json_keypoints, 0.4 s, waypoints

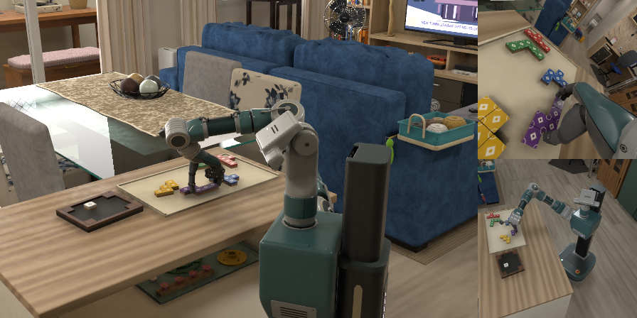R 455 -403 36, 1 0 -100, -51 -86 -1, 79, tips 15 2 124, 24 95 125, 6 96 125, -9 40 61, -20 39 55. Base. Camera -241 1220 788, 32 -88 -35, -94 -34 0
{"arm": {"points": [454.6, -403.5, 155.5, 480.5, -360.5, 35.9, 429.9, -445.4, 35.2], "thumb": [14.8, 1.6, 124.4], "index": [23.5, 95.2, 125.3], "middle": [6.1, 95.5, 125.3], "ring": [-9.4, 39.9, 61.1], "little": [-20.4, 38.8, 54.9]}, "base": [0.0, 0.0, 0.000]}

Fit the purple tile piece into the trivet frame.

{"arm": {"points": [454.8, -403.8, 171.2, 477.0, -367.3, 51.4, 434.0, -439.4, 50.9], "thumb": [15.0, 12.7, 125.3], "index": [22.9, 89.8, 125.6], "middle": [6.1, 89.5, 125.4], "ring": [-10.4, 39.9, 58.1], "little": [-20.4, 38.8, 52.9]}}
